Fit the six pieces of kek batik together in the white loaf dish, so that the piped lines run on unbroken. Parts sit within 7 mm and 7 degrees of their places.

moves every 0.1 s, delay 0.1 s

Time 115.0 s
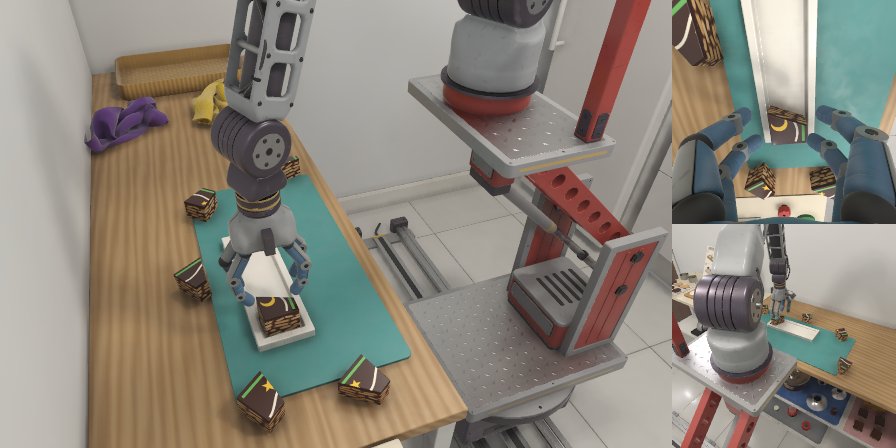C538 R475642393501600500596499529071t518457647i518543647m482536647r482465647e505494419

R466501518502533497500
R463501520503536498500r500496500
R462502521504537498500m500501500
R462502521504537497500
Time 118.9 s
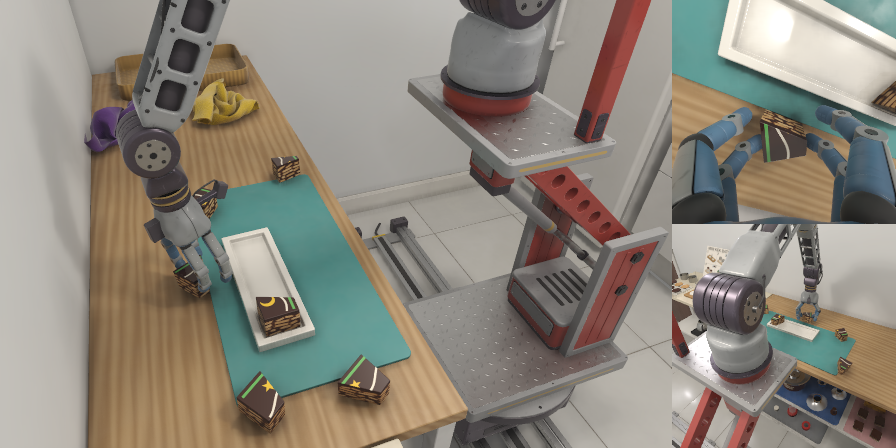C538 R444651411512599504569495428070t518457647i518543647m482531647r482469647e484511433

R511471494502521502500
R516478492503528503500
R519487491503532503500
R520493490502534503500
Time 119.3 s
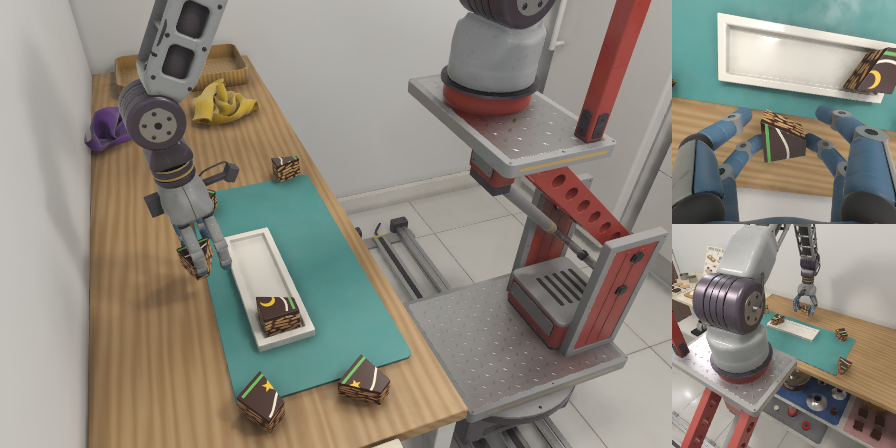C538 R449639408510599504541499409070t518457647i518543647m482530647r482470647e492499433

R520498490502536503500
R520499491502536503500
R520499490502536503500
R520500490501536503500
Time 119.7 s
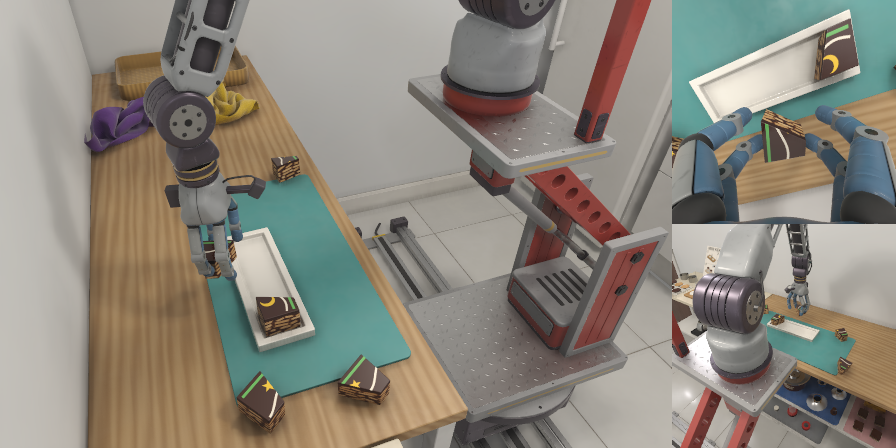C538 R458638404506600502491503400070t518457647i518543647m482530647r482470647e496495430

R521501490501536503500
R520500491501537503500
R520500490501537502500
R520501491500536502500
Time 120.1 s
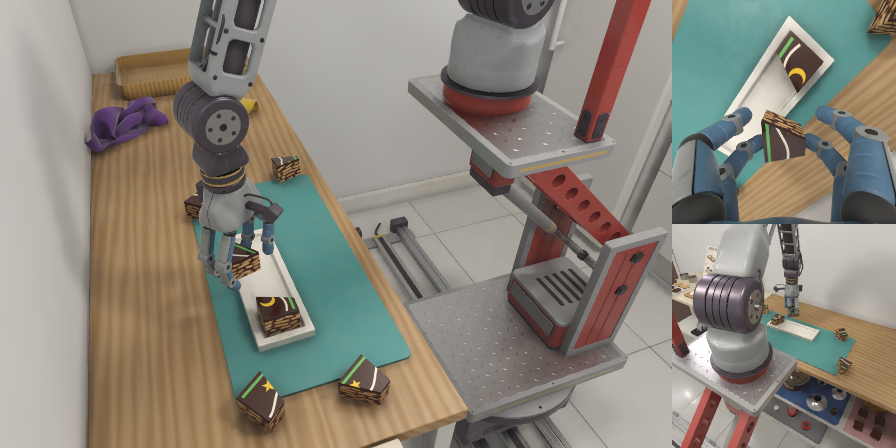C538 R465638400503600501446503416070t518457647i518543647m482530647r482470647e500493427

R519501491500533502500
R517500492500529502500
R512500494500522502500
R508500497500514501500
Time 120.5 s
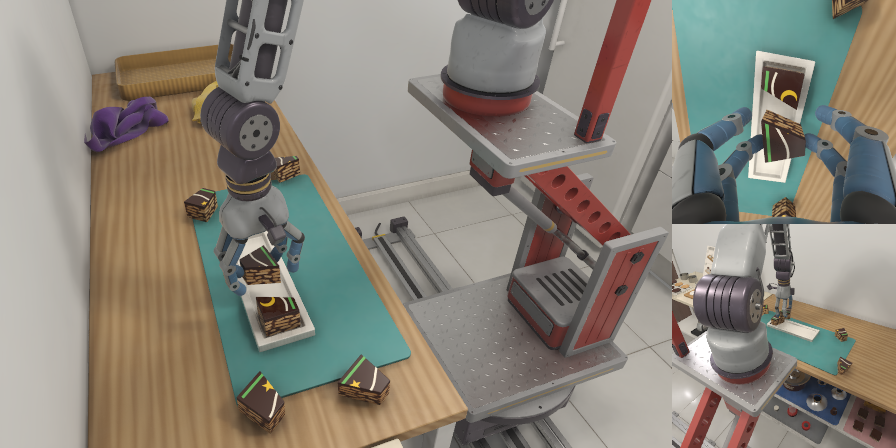C538 R473639396501600500413501450070t518457647i518543647m482530647r482470647e504491423

R504501498500507500500
R501502499
R500502500
hold
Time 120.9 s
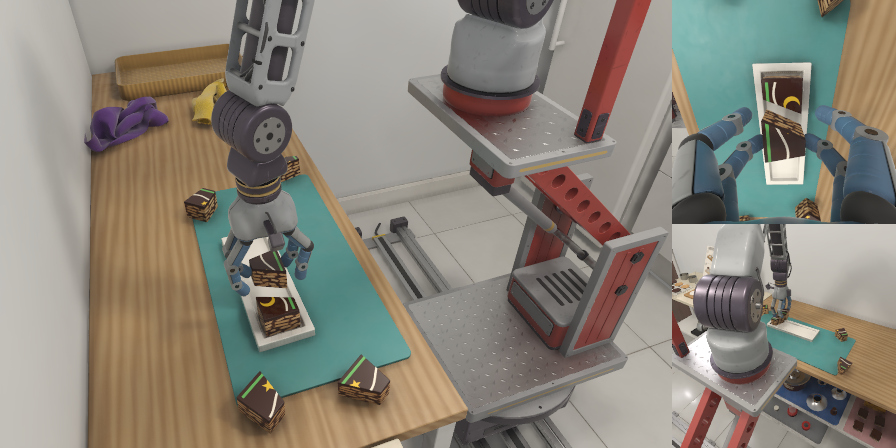C538 R475639395500600500407500463070t518457647i518543647m482530647r482470647e506491422

hold
hold
R501505500
R502511500
R502516499
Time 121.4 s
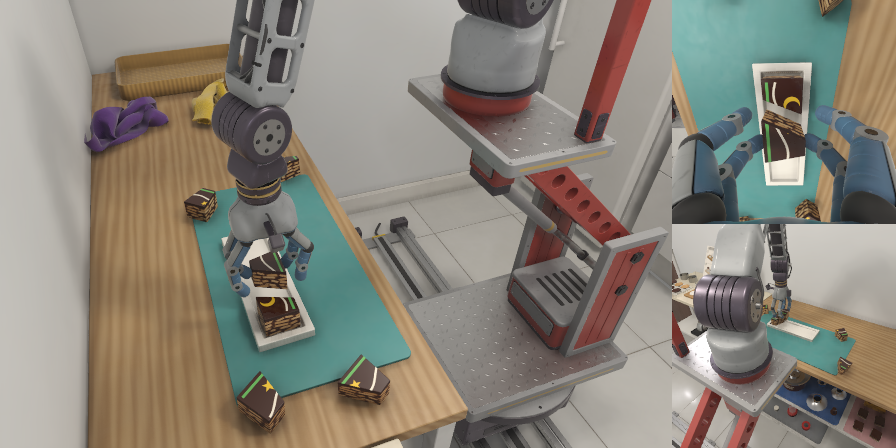C538 R476640396500600500407500462070t518457647i518543647m482530647r482470647e505492422

R501518499499500501500
R501518499
R501516498
R501513497
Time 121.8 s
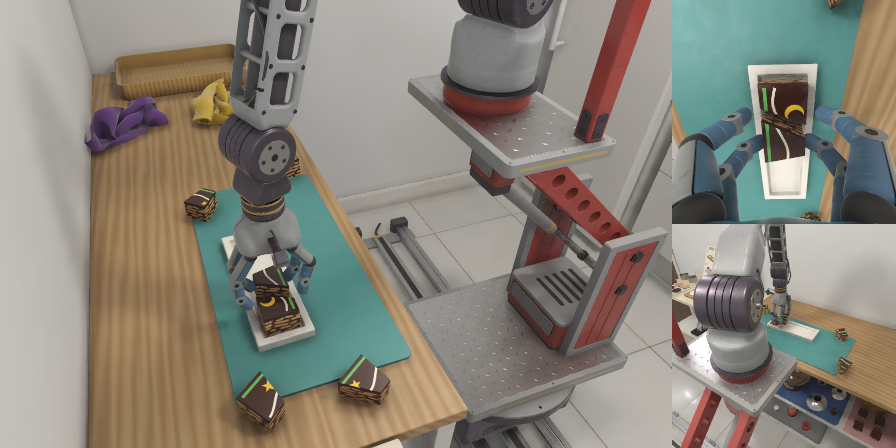C538 R476648395500600500407499462070t518457647i518543647m482530647r482470647e502498418

R502509497
R501505498
R500503498
R500502499
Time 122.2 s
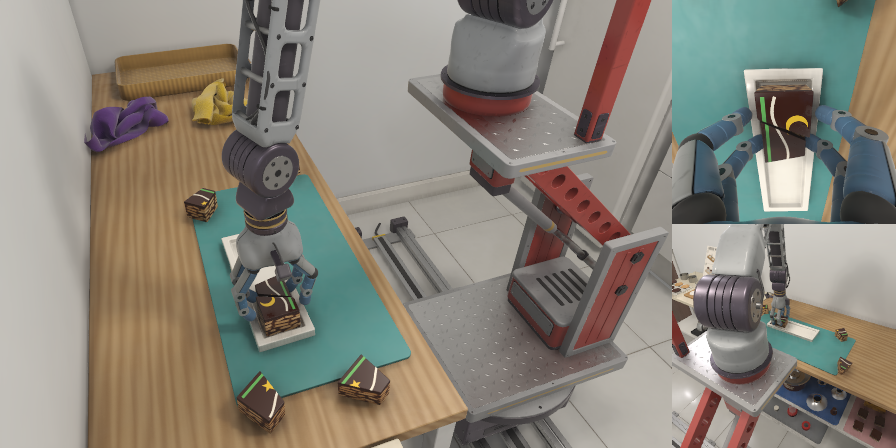C538 R477652394499600499407499462070t518457647i518543647m482530647r482470647e502501417

hold
hold
Rm500501500r500499500
R500501500
hold
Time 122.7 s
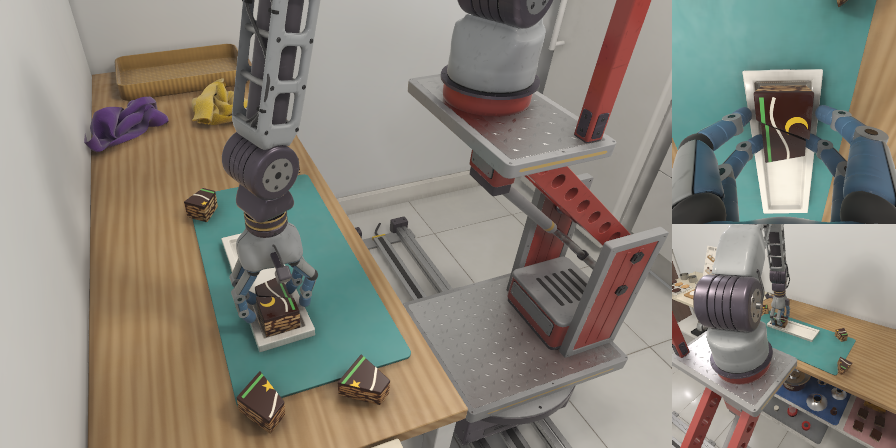C538 R477652394499600499407499462070t518457647i518543647m482531647r482469647e502501417

Rt500499500i500501500
Rt500498500i500502500
Rm500501500r500499500
Rt500496500i500504500m500503500r500497500
R500499500t500498500i500502500
R500494500t500499500i500501500
R500488500t500502500i500499500m500502500r500498500
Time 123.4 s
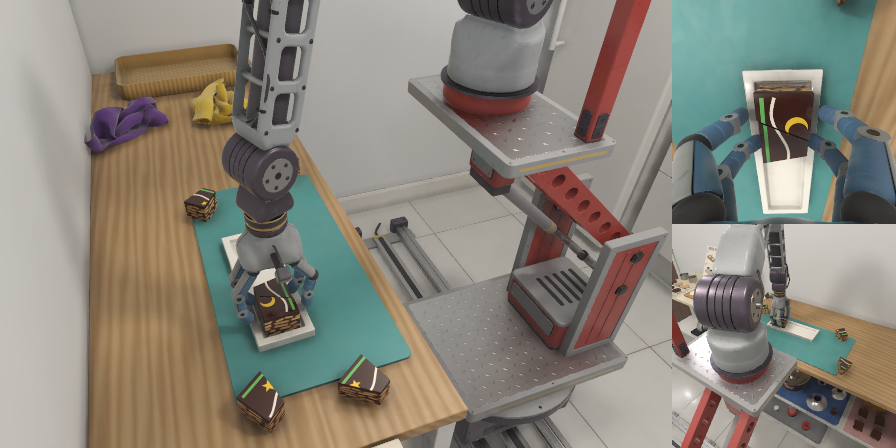C538 R477651394499600499407499462077t518453647i518546647m482535647r482466647e502500417

R500481500t500503500i500498500
R499478501500499500500t500503500i500497500
R496482508500497500500t500502500i500497500m500501500r500499500
R491490517501495499500m500504500r500495500
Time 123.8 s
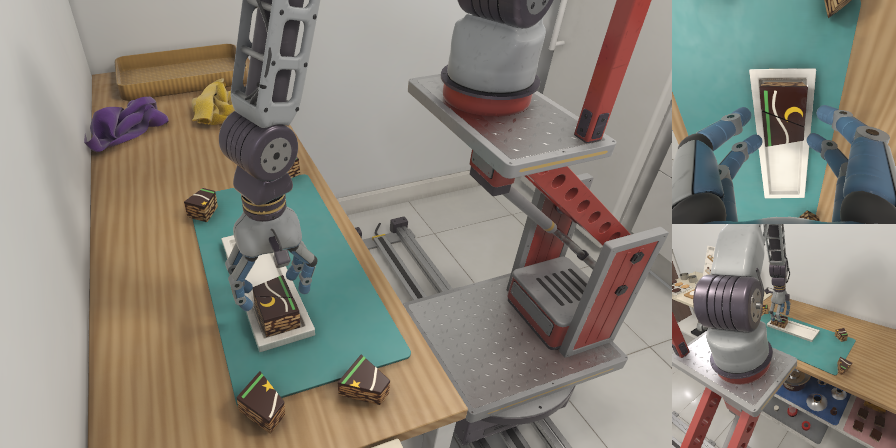C538 R476644394499600499408499461072t518456647i518544647m482536647r482465647e504495419

R483495529500491499500m500507500r500492500
R476498539500487500500
R473500547500485500500
R472501549500484500500
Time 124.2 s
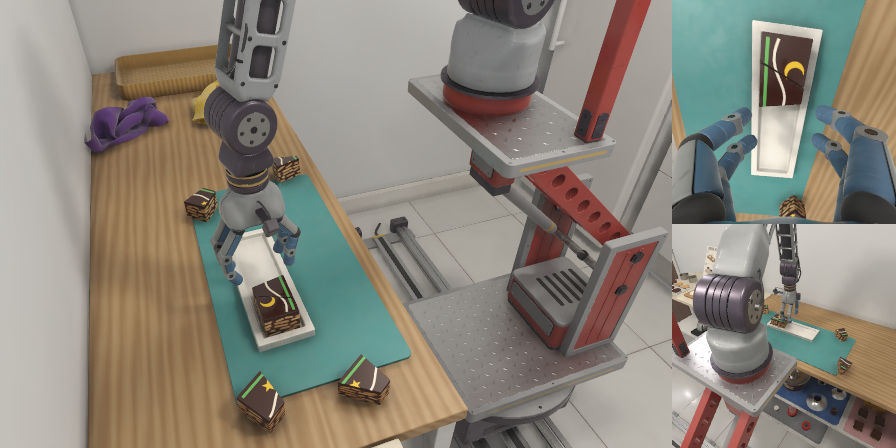C538 R467642410500600499416500446070t518457647i518543647m482542647r482458647e498492431

R470501551500483500500
R470501551500483500500
R470501551501483500500
R471501551501483501500
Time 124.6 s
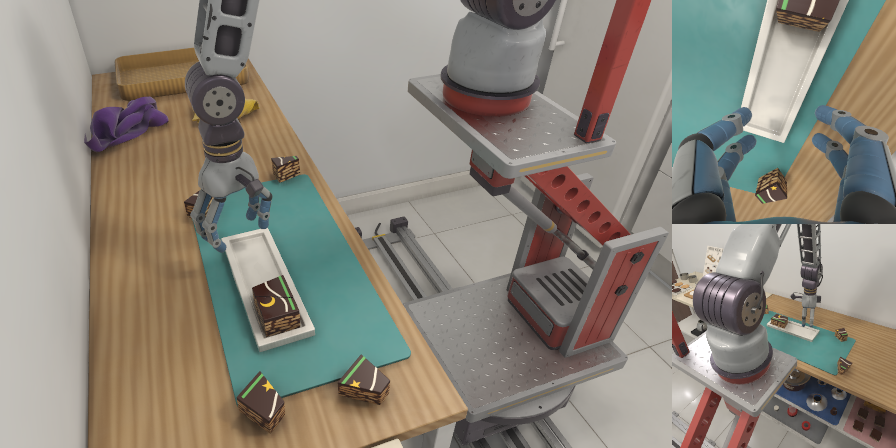C538 R456643429500600499430500429070t518457647i518543647m482542647r482457647e491493443

R471502550500483501500
R471502550500483500500
R472502546501484500500
R476502541501486500500
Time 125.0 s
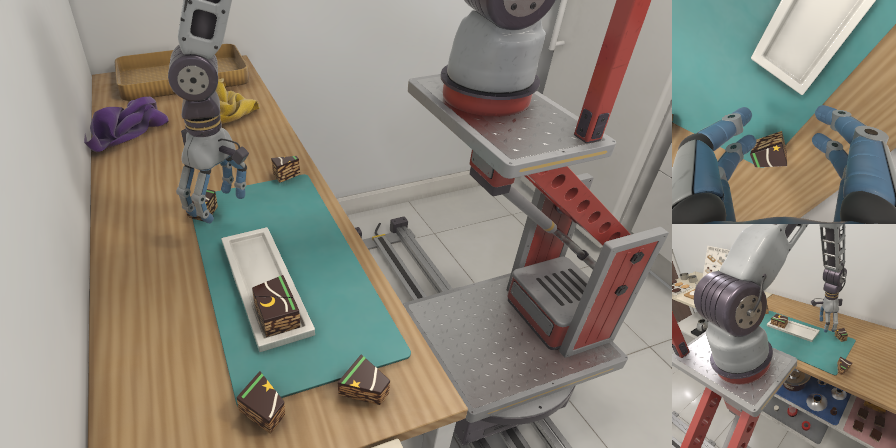C538 R442643453500600499452500412070t518457647i518543647m482542647r482457647e483496461

R483502530500489500500
R489501519500493500500
R494502509500496501500
hold
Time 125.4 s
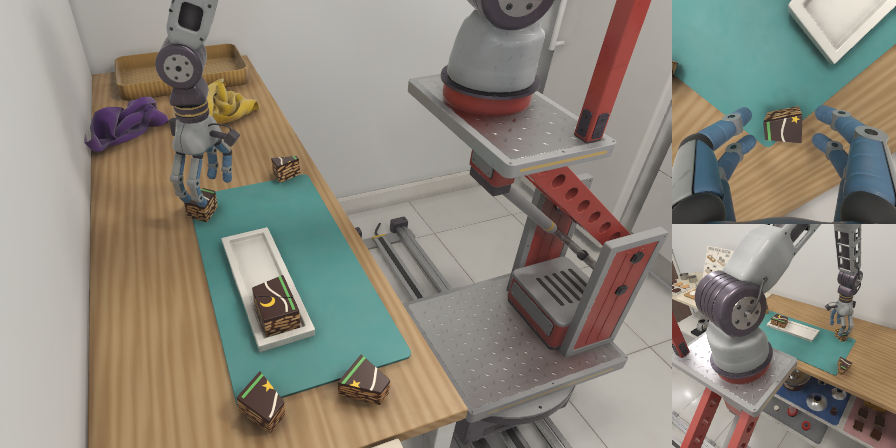C538 R437644462500600499463499407070t518457647i518543647m482542647r482457647e481498468

R500502500
hold
hold
hold
R501507500501501500500
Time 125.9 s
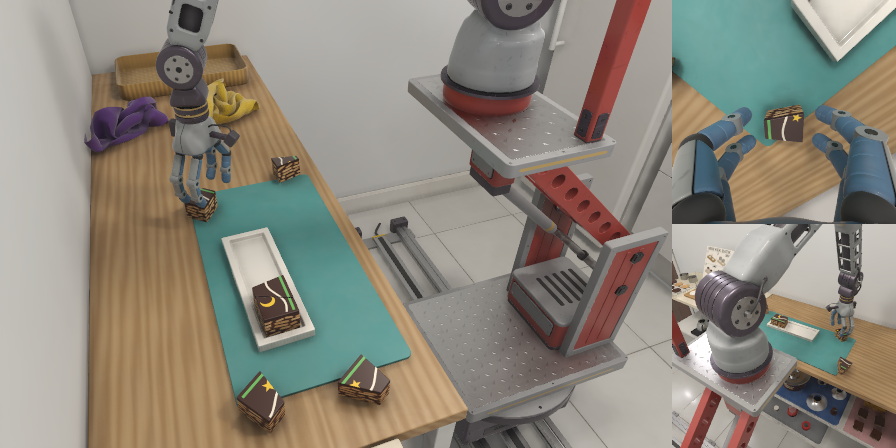C538 R437645462500600499463499407070t518457647i518543647m482542647r482457647e481498468

R501514500
R501518500
R501517500
R501515500
